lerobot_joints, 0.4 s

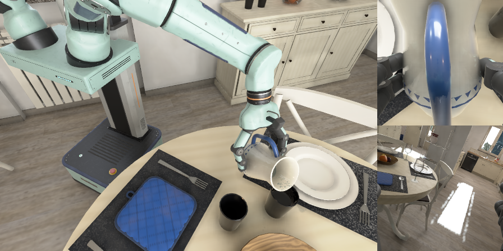R joints 1 25 -9 147 81 82 -129, 469 -19 359, 42 90 -7, 87 -39 29, 152, tips 0 -92 177, 15 90 178, -15 90 178. L joints 44 50 -71 90 67 65 -15, 174 894 115, 23 28 -93, 78 -63 0, 93, tips 0 60 176, 15 -52 178, -15 -57 178. Torso joints 541. Camera 592 874 620, -63 -32 -71, -45 89 0
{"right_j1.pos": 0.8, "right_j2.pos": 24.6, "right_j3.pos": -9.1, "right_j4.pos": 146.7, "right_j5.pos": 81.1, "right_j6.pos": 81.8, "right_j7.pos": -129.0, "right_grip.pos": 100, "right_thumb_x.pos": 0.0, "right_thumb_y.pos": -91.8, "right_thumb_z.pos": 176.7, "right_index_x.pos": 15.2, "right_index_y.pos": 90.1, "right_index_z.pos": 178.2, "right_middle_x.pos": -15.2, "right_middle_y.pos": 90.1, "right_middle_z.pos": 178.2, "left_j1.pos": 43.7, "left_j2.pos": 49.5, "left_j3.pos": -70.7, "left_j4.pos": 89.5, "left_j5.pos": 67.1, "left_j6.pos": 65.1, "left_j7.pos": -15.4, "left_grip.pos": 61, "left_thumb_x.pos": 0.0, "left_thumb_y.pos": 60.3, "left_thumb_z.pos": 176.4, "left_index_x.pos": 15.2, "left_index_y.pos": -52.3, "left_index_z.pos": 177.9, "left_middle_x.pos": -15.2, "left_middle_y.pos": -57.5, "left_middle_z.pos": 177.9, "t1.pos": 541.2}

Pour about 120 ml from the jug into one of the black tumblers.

{"right_j1.pos": 0.9, "right_j2.pos": 24.6, "right_j3.pos": -9.2, "right_j4.pos": 146.7, "right_j5.pos": 81.0, "right_j6.pos": 81.9, "right_j7.pos": -129.0, "right_grip.pos": 100, "right_thumb_x.pos": 0.0, "right_thumb_y.pos": -91.7, "right_thumb_z.pos": 176.7, "right_index_x.pos": 15.2, "right_index_y.pos": 90.1, "right_index_z.pos": 178.2, "right_middle_x.pos": -15.2, "right_middle_y.pos": 90.1, "right_middle_z.pos": 178.2, "left_j1.pos": 43.5, "left_j2.pos": 49.3, "left_j3.pos": -70.9, "left_j4.pos": 89.7, "left_j5.pos": 67.0, "left_j6.pos": 65.2, "left_j7.pos": -15.5, "left_grip.pos": 51, "left_thumb_x.pos": 0.0, "left_thumb_y.pos": 32.8, "left_thumb_z.pos": 173.6, "left_index_x.pos": 15.2, "left_index_y.pos": -29.5, "left_index_z.pos": 175.0, "left_middle_x.pos": -15.2, "left_middle_y.pos": -34.5, "left_middle_z.pos": 175.9, "t1.pos": 541.5}
